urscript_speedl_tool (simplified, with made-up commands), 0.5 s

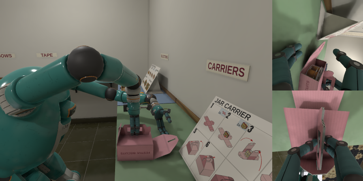R -13 379 661, 1 100 -8, 12 -8 -99, 0, tips 0 -7 143, 12 10 146, -12 8 145. L 159 411 760, 29 37 -88, 12 -93 -35, 85, tips 0 52 145, 12 -50 147, -12 -51 147. Base. Camera 471, 0 26 96, 100 1 0

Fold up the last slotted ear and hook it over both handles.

right: speedl(in_tool([0.000, 0.000, 0.000, 0.00, 0.00, -0.01]), a=5)
right: rq_move(255)
right: set_thumb([0.000, 0.000, 0.000])
right: set_index([0.000, -0.003, -0.002])
right: set_middle([0.000, 0.000, 0.000])
left: speedl(in_tool([-0.035, 0.081, 0.138, 0.04, -0.17, -0.03]), a=5)
left: rq_move(83)
left: set_thumb([0.000, 0.000, 0.000])
left: set_index([0.000, 0.000, 0.000])
left: set_middle([0.000, 0.000, 0.000])
set_base([0.000, 0.000, 0.000])
